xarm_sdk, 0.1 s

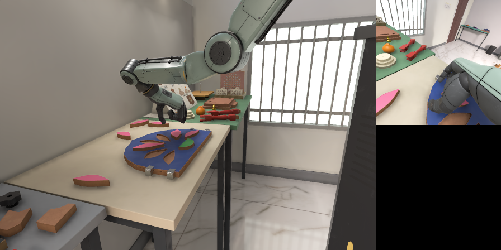R 552 288 64, 37 -7 -93, -19 -98 0, 39, tips 20 16 148, 20 96 150, 8 52 89, -13 49 80. Base. Camera -322 410 302, 94 -20 -28, -22 -98 -4
arm.set_servo_cartesian([552.3, 287.6, 64.2, 179.9, -22.3, -10.7])
arm.set_gripper_position(287)
arm.move_thumb(19.7, 16.1, 148.2)
arm.move_index(19.6, 96.1, 149.6)
arm.move_middle(8.1, 52.1, 89.0)
arm.move_ring(-13.3, 48.5, 79.7)
base.move(0.0, 0.0, 0.0)

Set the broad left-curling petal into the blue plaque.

arm.set_servo_cartesian([552.4, 287.6, 64.1, 179.9, -22.2, -10.7])
arm.set_gripper_position(285)
arm.move_thumb(19.8, 16.1, 148.2)
arm.move_index(19.6, 96.2, 149.6)
arm.move_middle(8.1, 52.3, 88.9)
arm.move_ring(-13.3, 48.5, 79.8)
base.move(46.4, 0.0, -0.1)
